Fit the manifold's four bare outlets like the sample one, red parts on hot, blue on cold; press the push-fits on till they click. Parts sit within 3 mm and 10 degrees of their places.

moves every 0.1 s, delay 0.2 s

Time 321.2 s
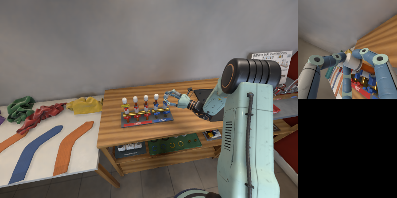C545 R529631386418502557502600500018t500489644i518509646m482509646e568551316 E489545

R500497499t500506497i481489489m519489489
R500499499t500502499i493496497m507496497
R500501499t500499500i501500500m499501500
Rt500496500i502501500m498502500
Rt500495500i504502500m496503500
R500501500t500482502i511507500m488508500
Rt500483502i512508499
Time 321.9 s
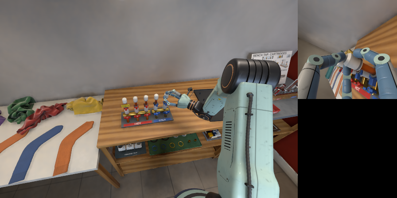C545 R529631386418501557502600501024t500486644i521511647m480511646e568552316 E489545

R502501499t500486502i506505500m494504501
R504500497i501501500m499501500
R508499494
R512498491t500499500m501500500
R517497488t500499500
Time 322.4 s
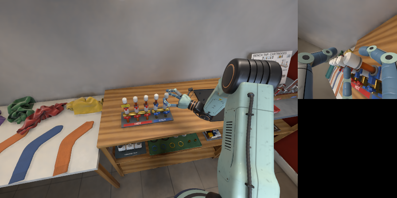C545 R531631385418501557502600500050t500468646i529517646m471516646e570551316 E489545

R522495485
R527488481
R530481479
R528475479
R525472482
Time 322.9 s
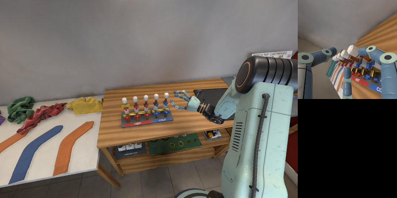C545 R543626376418501558502600500050t500467646i529516646m471517647e577546309 E489545

R521472486
R516477489
R510484493
R506491496
R503496499
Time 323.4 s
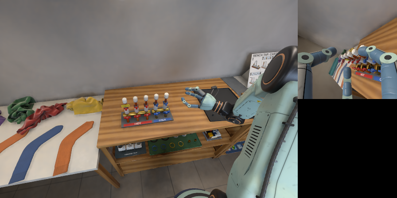C545 R554614369418502558502600500050t500467646i529516646m471517647e580537299 E489545

hold
hold
hold
hold
hold
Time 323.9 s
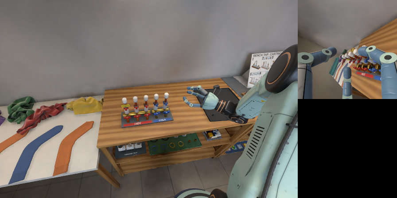C545 R554613368418501557502600500050t500467646i529516646m471517647e580536298 E489545

hold
hold
hold
hold
hold
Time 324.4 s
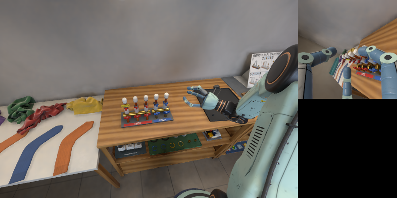C545 R554613368418501557502600500050t500467646i529516646m471517647e580536298 E489545

done
